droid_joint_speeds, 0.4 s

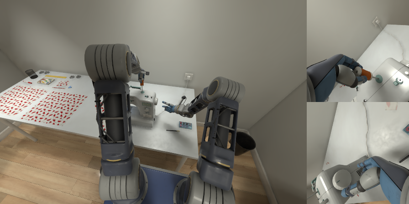R joints 11 58 16 106 104 42 -8, 747 60 225, 24 97 9, 34 0 -94, 50, tips 13 -4 105, 13 81 106, 5 36 62, -9 34 56. L joints 14 28 2 95 18 22 -28, 786 233 402, 0 0 -100, -100 0 0, 17, tips 12 -24 104, 17 -54 106, 3 -53 105, -10 -47 102. Torso joints 640. Camera 142 16 882, 68 14 -72, 20 -98 0

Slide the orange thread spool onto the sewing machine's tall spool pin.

[0.00, 0.00, 0.00, 0.00, 0.00, 0.00, 0.00, 0.37, 0.000, 0.000, 0.000, 0.000, 0.000, 0.000, 0.000, 0.000, 0.000, 0.000, 0.000, 0.000, 0.01, 0.02, 0.02, 0.02, 0.01, -0.04, -0.02, 0.97, 0.000, 0.000, 0.000, 0.000, 0.000, 0.000, 0.000, 0.000, 0.000, 0.000, 0.000, 0.000, 0.000]
